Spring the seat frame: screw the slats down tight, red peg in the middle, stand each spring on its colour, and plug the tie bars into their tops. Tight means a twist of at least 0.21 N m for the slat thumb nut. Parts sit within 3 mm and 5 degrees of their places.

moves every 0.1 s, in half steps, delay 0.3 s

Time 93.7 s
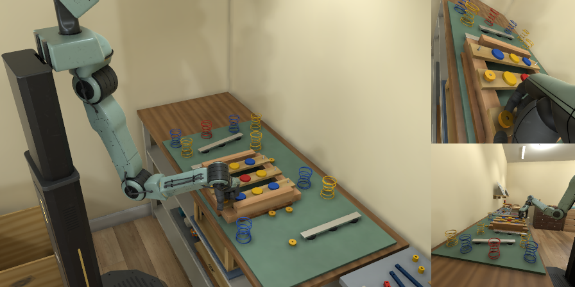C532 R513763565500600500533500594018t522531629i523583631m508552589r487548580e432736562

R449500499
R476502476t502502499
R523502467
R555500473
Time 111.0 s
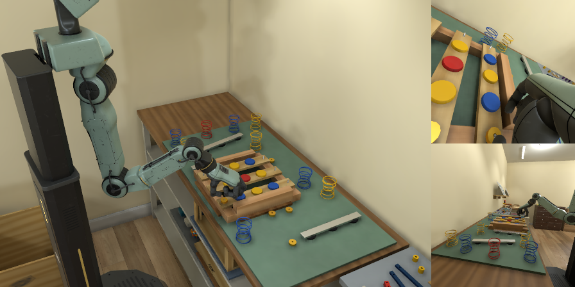C532 R516755568500600500600500501027t522524629i522588630m508552589r487549579e412740571

R602496497499470498500
R600498498500470497500
R600502498500470497500
R597506498502470499500
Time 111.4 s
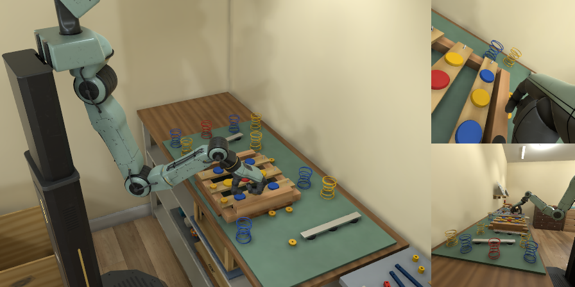C532 R538753568499600500597501523027t522524629i522589630m508552589r487548579e435735567

R592510497502472499500
R582520498500476497500
R573530499500478497500
R556546500500482497500
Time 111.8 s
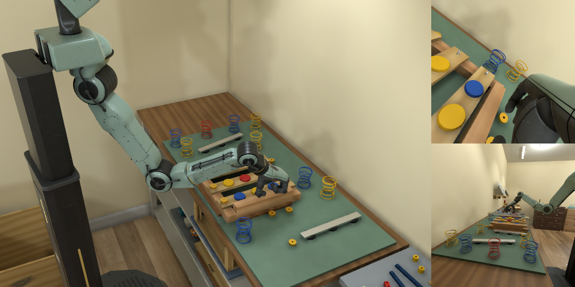C532 R559754567498600500589501545027t522524629i522589630m508552589r487548579e456725563

R540562499500488497500
R523562500500494497500
R510550500
R502530499
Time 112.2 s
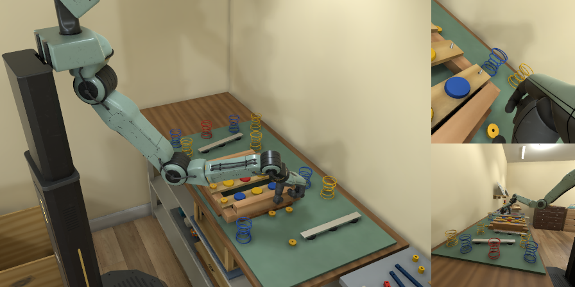C532 R572763567499600500582501557027t522524629i522589630m508552589r487548579e467716560

R497512500
hold
hold
R500516500t500501500i500499500
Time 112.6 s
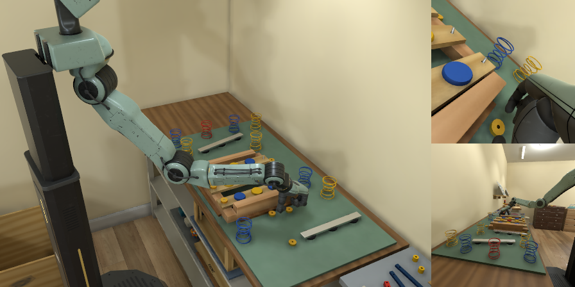C532 R574770567500600500582500558027t522524629i522589630m508552589r487548579e468716560

R500528500t500505500i500496500
R500524500t500506500i500495500
R500514500i501495500
R500508500i501495500
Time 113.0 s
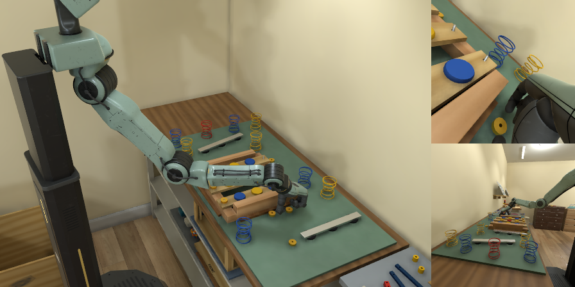C532 R574773567500600500582500558026t522525629i522587630m508552589r487548579e467716560

Rt500502499i501495500
Ri500495500
Rt500502500i500495500
Rt500503500i500495500
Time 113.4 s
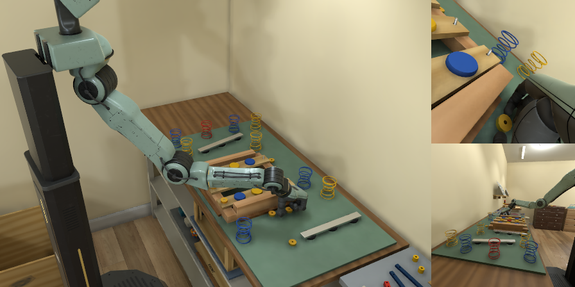C532 R574776567500600500582500558017t522530629i523581630m508552589r487548579e467716560

Rt500504500i500495500
Rt500504500i500498500
Rt500500499i500499499
Rt501502499i501497498m500500498r500500498
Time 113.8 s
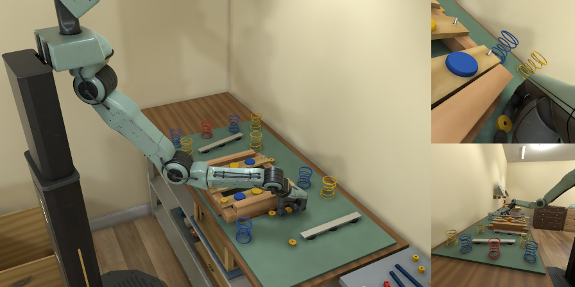C532 R574775567500600500582500558012t522533629i524575631m508552589r487548579e467716560

Rt501504498i501494497m500500496r500500496
hold
R500500500t500505498i501493498m500500496r500500496
Rm500500496r500500497
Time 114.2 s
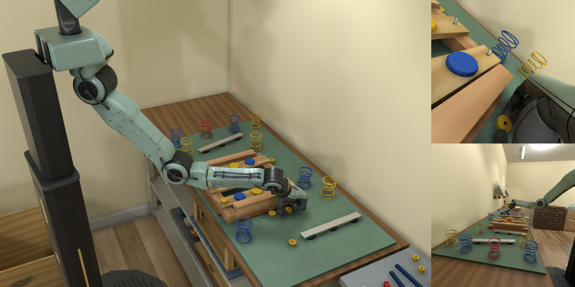C532 R574776567500600500582500558010t523534629i524575630m508552587r487549577e467716560

Rm500500496r500500497
Rm500500496r500501497
R500498500
R498484501m500500496r500501497
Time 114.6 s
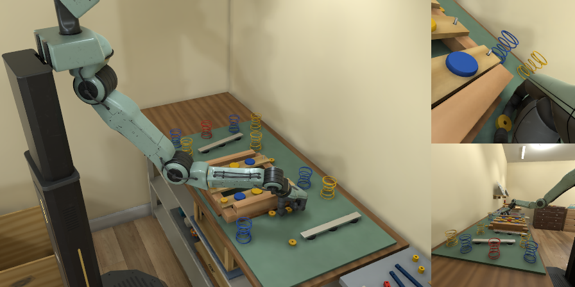C532 R574775567500600500582500558009t523535629i524575631m508552582r487549573e467716560

R500464503
R506444508500504500500m500501497r500501497
R512430516500508500500
R529432528500516500500
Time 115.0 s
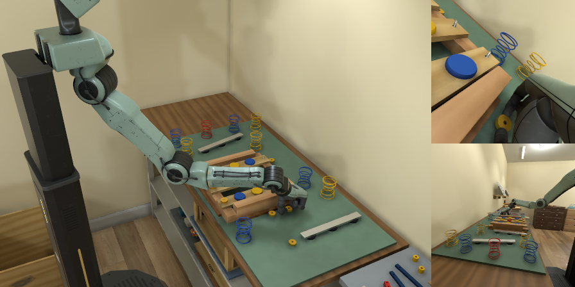C532 R574772567500600500582500558009t523535629i524575631m508552578r487550570e467716560

R547444544500524500500i501493497m500501499r499501499
R558464556498530501500
R559480560498534501500
R541490559499534498500
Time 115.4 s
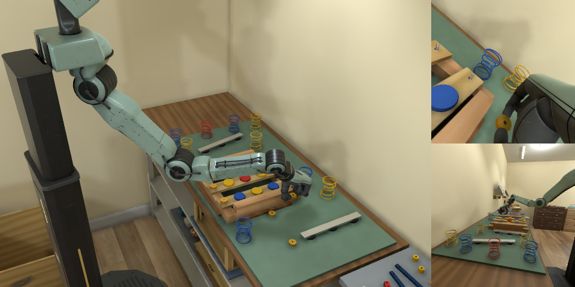C532 R580758573500600500588500547010t523535629i524575631m508554576r487551568e471713564

R515498559500534497500
R482502555500536497500
R455502550499536498500
R446506544500532500500
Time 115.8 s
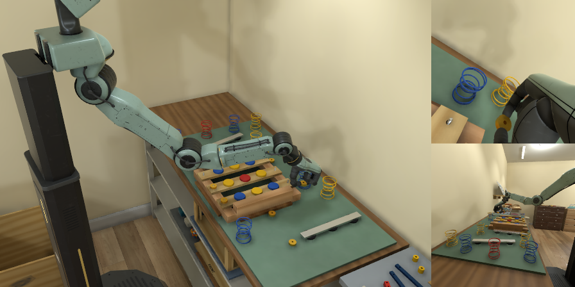C532 R589755587499600500597500523010t523535629i524575631m508554576r486551567e476709573

R449510539500528500500
R465516530498520501500
R482518519498512501500
R493512508
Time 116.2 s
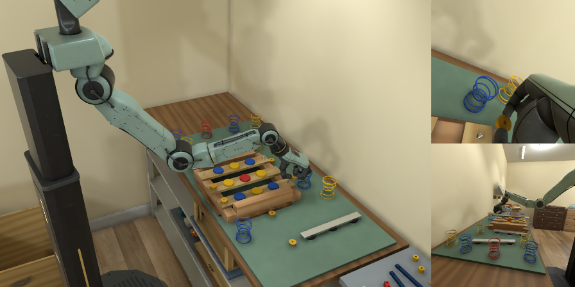C532 R579756596501600500600499498010t523535629i524575631m508554575r486551567e465718581

hold
hold
R500500500
R498504501
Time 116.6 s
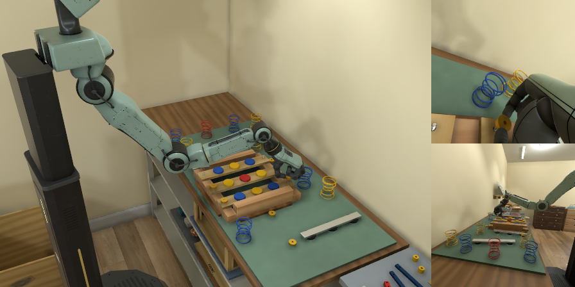C532 R576759599500600500600500492010t523535629i524575631m508554575r486551567e463720583

R498506501
R500508500500502500500
R500508500
R500508500
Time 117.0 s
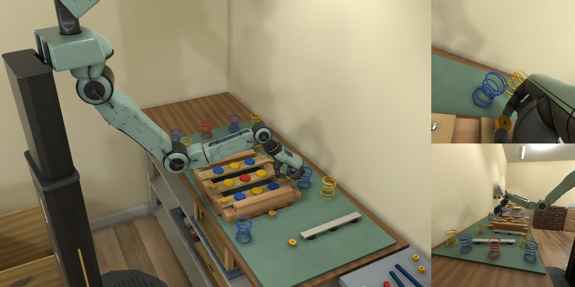C532 R576759599500600500600500492010t523535629i524575631m508554575r486551567e463720583

R500510500
R500510500
R500508500
R500504500
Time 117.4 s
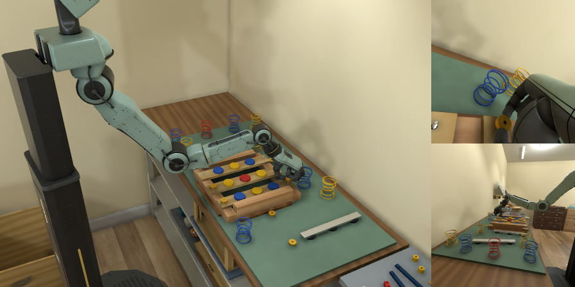C532 R576761599500600500600500492010t523535629i524575631m508554575r486551567e463720583

R500502500
R500500500
hold
hold
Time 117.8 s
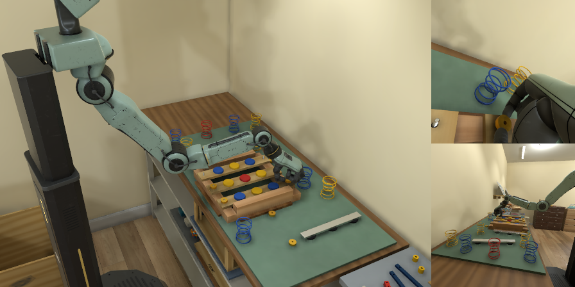C532 R576763599500600500600500492010t523535629i524575631m508554575r486551567e462720583

Rt500502499i501496498
R500500500500502500500t500501500i500499500
R498502501500514500500t500499500i500501500
R498504501500528500500
R498504501500532500500t500498500i500501500
R496502505500532500500t500498500i500501500
R493500521500520500500t500494502i499504500
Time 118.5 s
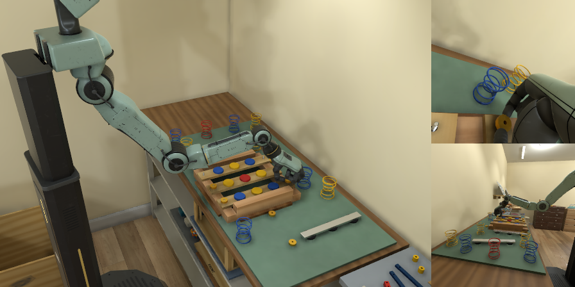C532 R576763599500600500598500481012t522534629i523576631m508554575r486551567e462720584

R488500530t500496500i499504500
R481500495t500499499i499503499
R479500456
R499502450i500497498
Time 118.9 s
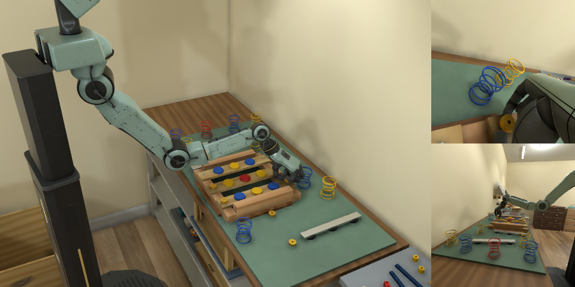C532 R575763603500600500594500466020t522529630i523582632m508554575r486551567e462720587

R525500473i501495498
R536498520t500501500i500499499m500499505r500498504
R526502553m500499507r501497507
R498500550i500500501m500500507r501497507
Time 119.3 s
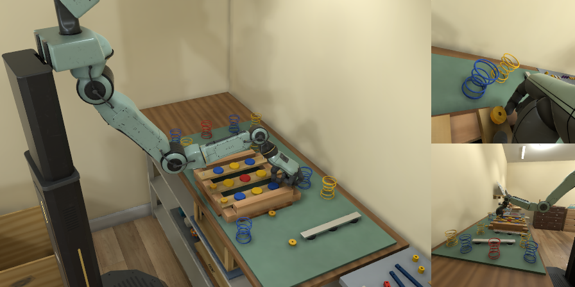C532 R575763595500600500594500466019t522530628i523582630m508554575r486551567e462720584

R473498524m500499506r500499505
R463500478m500499505r500500504
R474498447m500499505r500500504
R501502449i500497499
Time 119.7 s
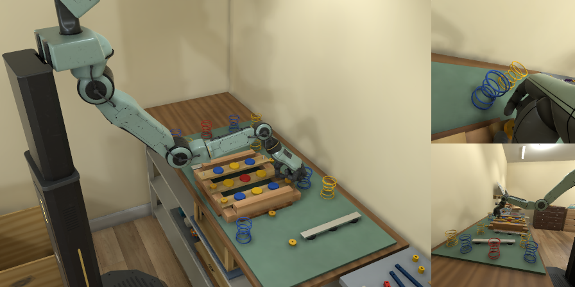C532 R575763604500600500594500466017t522531629i523582631m508553584r487548575e463719588

R524502476i500495498
R536498520i500499499
R526500553m500500501r500500501
R498500550
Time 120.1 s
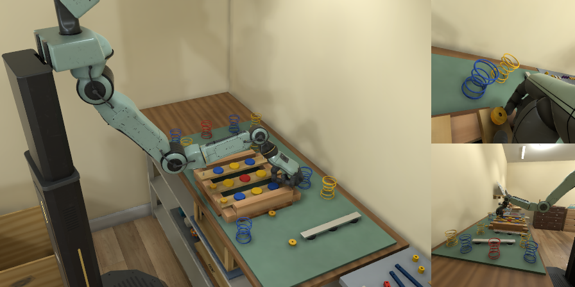C532 R575763595500600500594500467017t522531628i523581631m508552588r487548579e462720584

R474500522
R463502478
R474498447
R501502449
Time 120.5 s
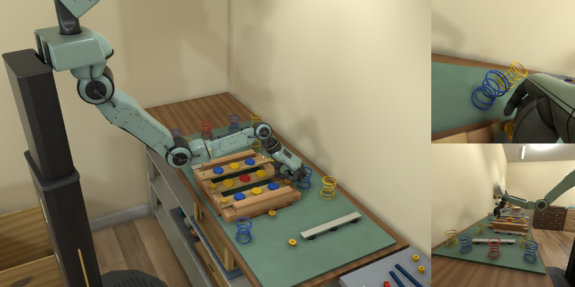C532 R575764604500600500594500466017t522531629i523581630m508552589r487548579e463719588

R524502476i500495499
R536498520i500499500
R526500553
R498498550
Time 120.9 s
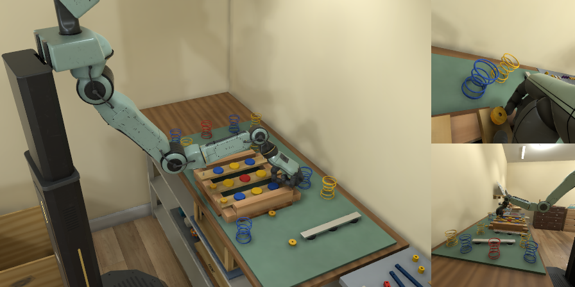C532 R575763595500600500594500467017t522531628i523582630m508552589r487548579e462720584

R476500524
R464502480
R474498447
R500500447
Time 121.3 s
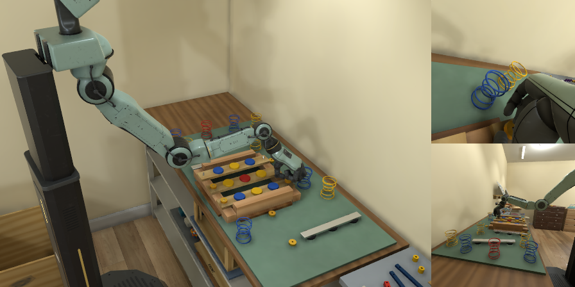C532 R576764604500600500594500466017t522531629i523581630m508552589r487548579e463719588

R524502476i500495499
R536498520i500499500
R526500553
R498500550
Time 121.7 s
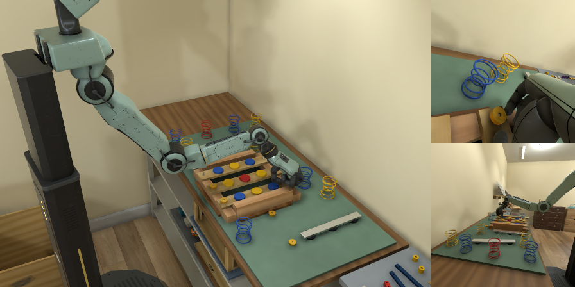C532 R575763595500600500594500467017t522531628i523581630m508552589r487548579e462720584

R474500522
R464502480
R474498450
R501502449
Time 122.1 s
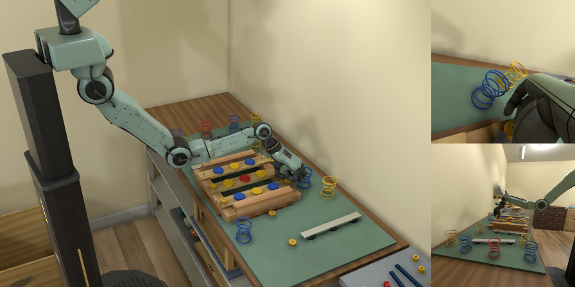C532 R575764603500600500594500466017t522531629i523581631m508552589r487548579e463719588

R523502474i500495498
R536498520i500499499
R526500553
R498498550
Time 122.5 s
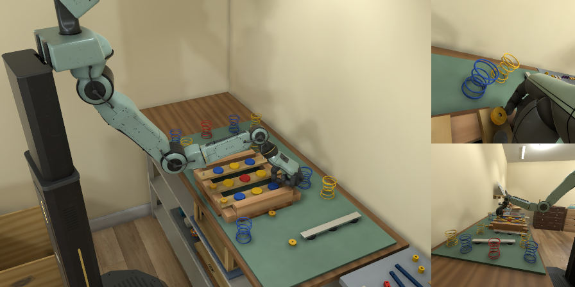C532 R575763595500600500594500467017t522531628i523582631m508552589r487548579e462720584

R474500522
R464502480
R475498448
R501500449
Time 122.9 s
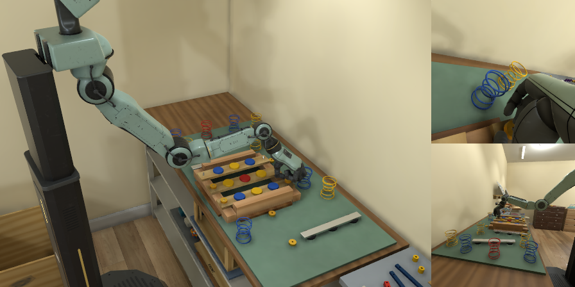C532 R575763603500600500594500466017t522531629i523581630m508552589r487548579e463719588

R524502476i500495499
R536498520i500499500
R526500553
R498498550
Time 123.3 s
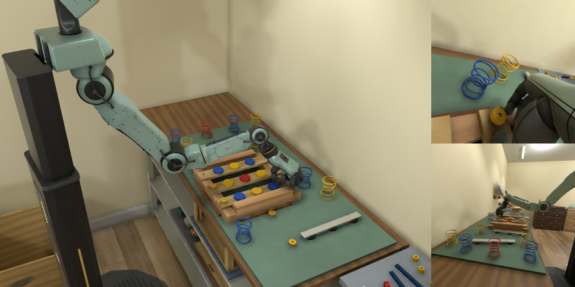C532 R575763595500600500594500467017t522531628i523582630m508552589r487548579e462720584

R474500522
R463502478
R474498447
R501502449
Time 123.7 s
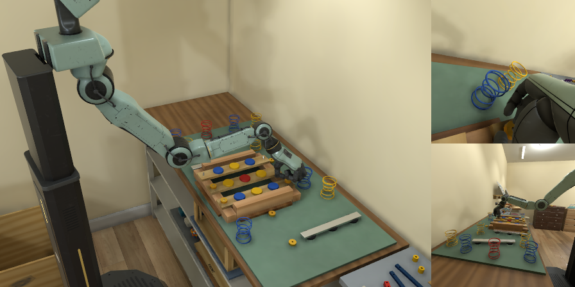C532 R576763603500600500594500466017t522531629i523581630m508552589r487548579e463719588

R524502476i500495499
R536498520i500499500
R526500553
R498498550
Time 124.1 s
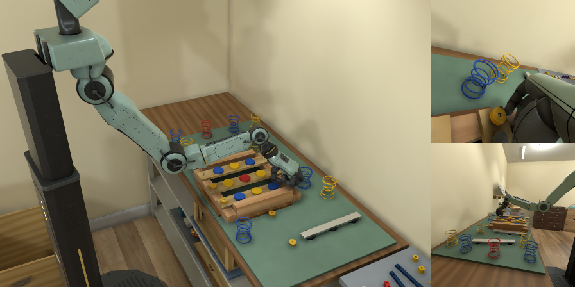C532 R575763595500600500594500467017t522531628i523582630m508552589r487548579e462720584

R474500525
R464502480
R474498447
R500502447
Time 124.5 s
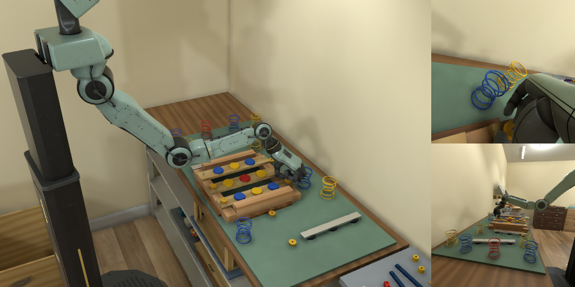C532 R575763604500600500594500466017t522531629i523581630m508552589r487548579e463719588

R524502476i500495498
R536498520i500499499
R526500553
R498500550i500500501
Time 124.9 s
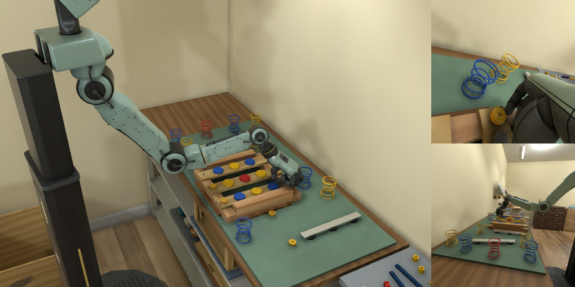C532 R575763595500600500594500467017t522531628i523582630m508552589r487548579e462720584

R476500524
R464502480
R471498449
R480500455i500498499
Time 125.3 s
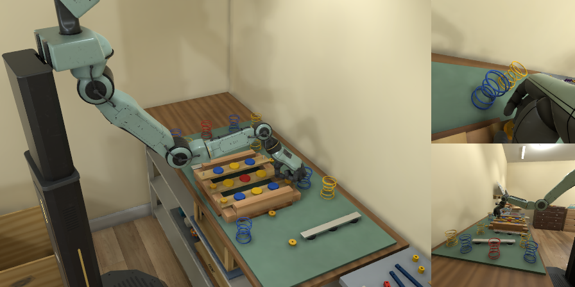C532 R576764604500600500594500466017t522531629i523581631m508552589r487548579e463719588

R488502481i500495498
Ri500497498
Ri500498499
hold
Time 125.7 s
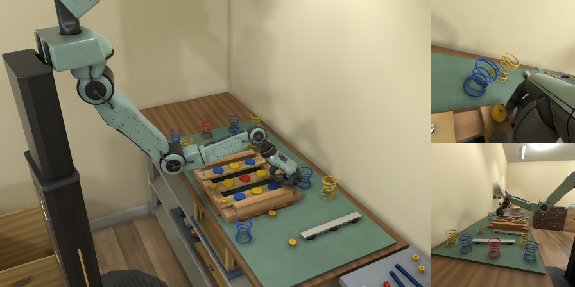C532 R571763596501600500594500467017t522531628i523582631m508552589r487548579e459723584

hold
R518500494
R537500492
R538498519
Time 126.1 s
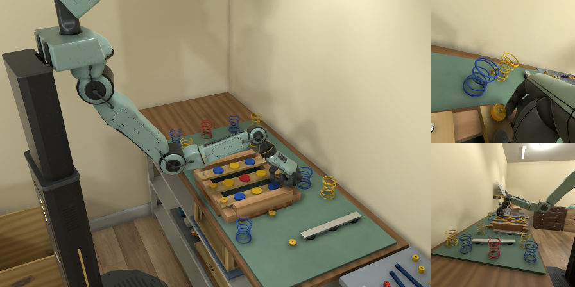C532 R572763596500600500594500466016t522531628i523581630m508552589r487548579e459723584

R525500549i500501500
R498498550
R475498527t502502499
R464502480
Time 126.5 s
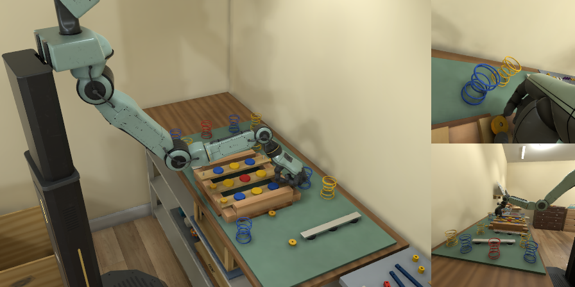C532 R578763600500600500594500467018t520530629i523580630m508552589r487548579e465718587

R474498447
R500502447i500498500
R523502474i500496499
R536498520
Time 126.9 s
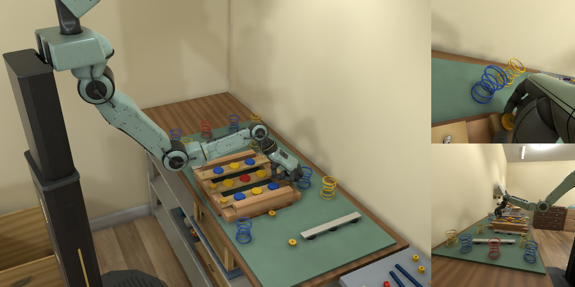C532 R573763598501600500594499467018t522531628i523585631m508552589r487548579e460722585

R527502555
R496500551
R473498524
R464500477
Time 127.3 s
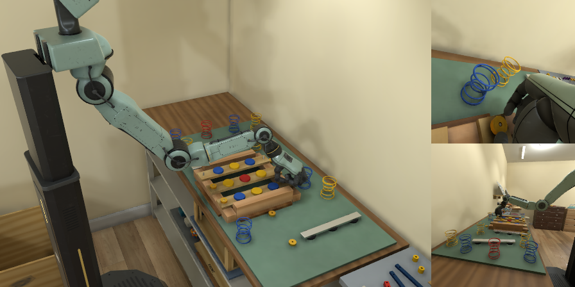C532 R578763600500600500594500467019t521529629i523581630m508552589r487548579e465718587

R474498447
R501502449
R524502476
R536498520i500499500
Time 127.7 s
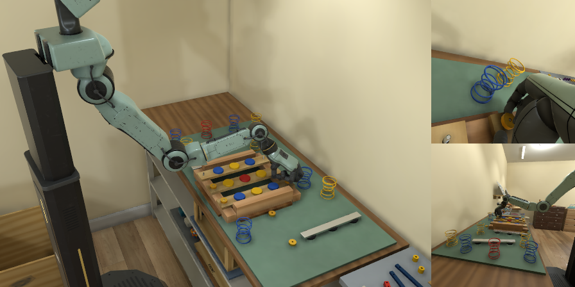C532 R573763598501600500594499467018t522531628i523585631m508552589r487548579e460722585

R526502553
R498498550
R474498525
R464502480
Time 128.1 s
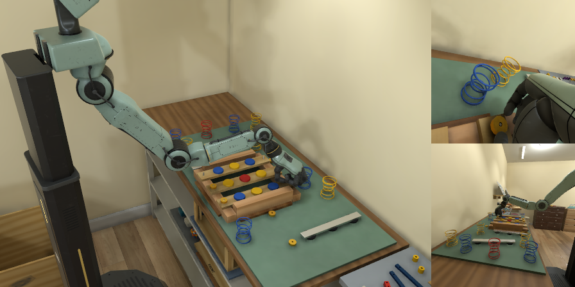C532 R578763600500600500594500467018t521530629i523581630m508552589r487548579e465718587

R474498447
R500502447
R524502476
R536498520
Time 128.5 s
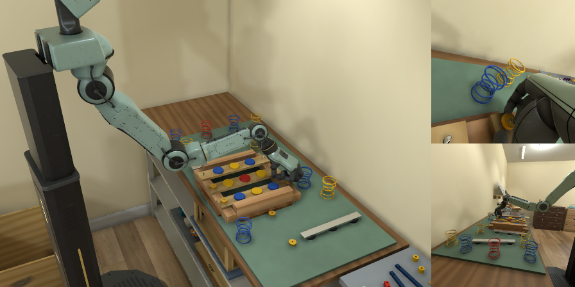C532 R573763598501600500594499467018t522531628i523585631m508552589r487548579e460722585

R526500553
R498500550
R476500524
R464502480
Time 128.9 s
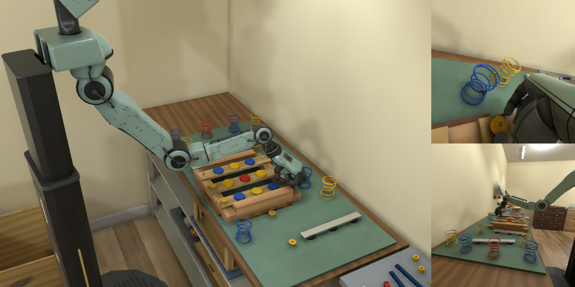C532 R578763600500600500594500467018t521530629i523581630m508552589r487548579e465718587

R474498447
R500500447
R524502476
R536498520
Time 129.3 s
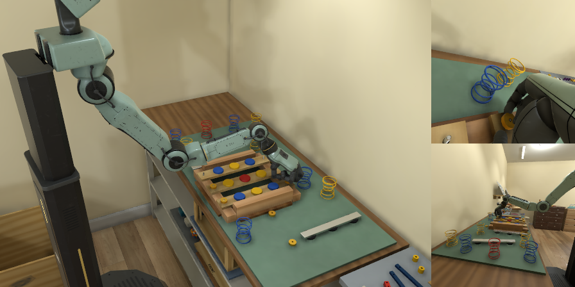C532 R573763598501600500594499467018t522531628i523585631m508552589r487548579e460722585

R526502553
R499498551
R476498524
R464502480
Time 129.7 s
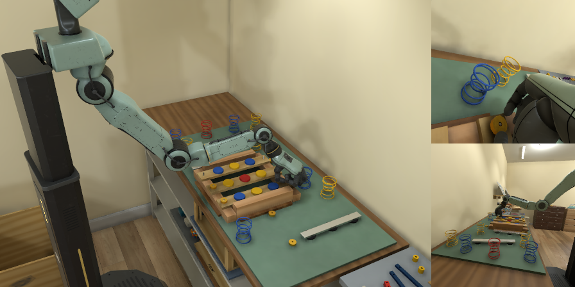C532 R578763600500600500594500467018t521530629i523581630m508552589r487548579e465718587

R474498447
R500500447
R524502476
R536498520
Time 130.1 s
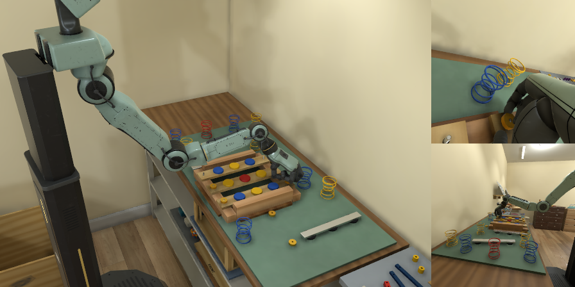C532 R573763598501600500594499467018t522531628i523585631m508552589r487548579e460722585

R526502553
R499500551t502501500
R476500524t502501499
R464502480
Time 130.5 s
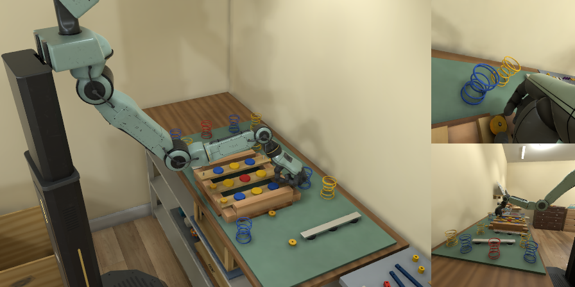C532 R578763600500600500594500467018t521530629i523581630m508552589r487548579e465718587

R474498447
R500500447
R524502476
R536498520
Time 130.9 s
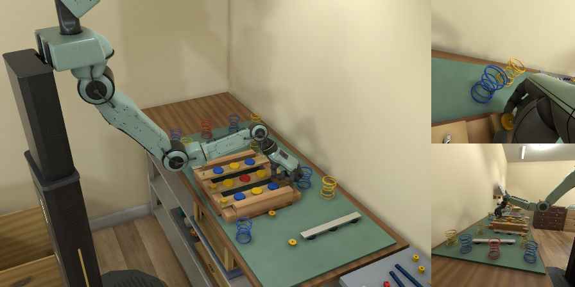C532 R573763598501600500594499467018t523531628i523585631m508552589r487548579e460722585

R526500553
R499500551
R476500524t501502500
R464502480
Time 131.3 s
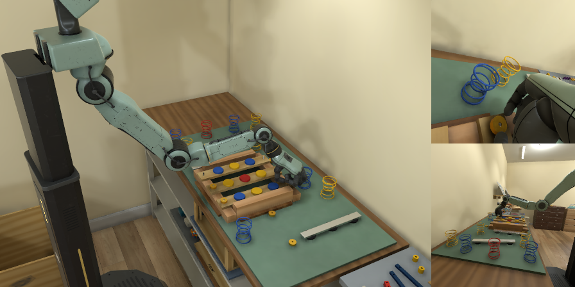C532 R578763600500600500594500467018t521530629i523581630m508552589r487548579e465718587

R474498447
R500500447
R524502476
R536498520t500499500
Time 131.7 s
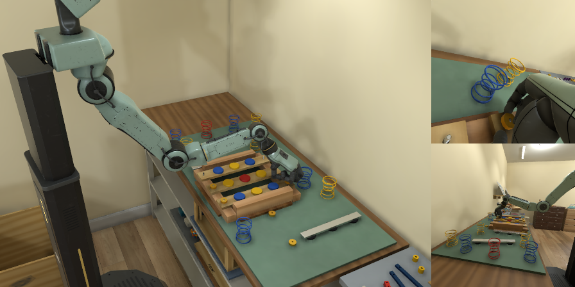C532 R573763598501600500594499467018t522532629i523585631m508552589r487548579e460722585

R526500553
R499500551
R474498525t502502499
R463500478
